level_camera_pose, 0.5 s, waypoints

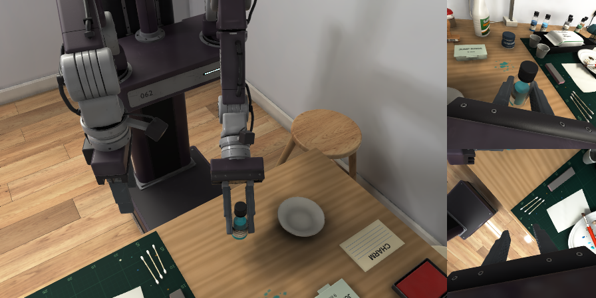R -178 540 424, 0 100 0, 10 0 -100, 48. L 34 649 422, 5 50 -86, -100 0 -6, 33. Camera 727, 0 71 71, 100 0 0
R455635356500600500510500400048 L509662355505550414400500494033

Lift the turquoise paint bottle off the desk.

R470635360 L510662365505550414400500494023
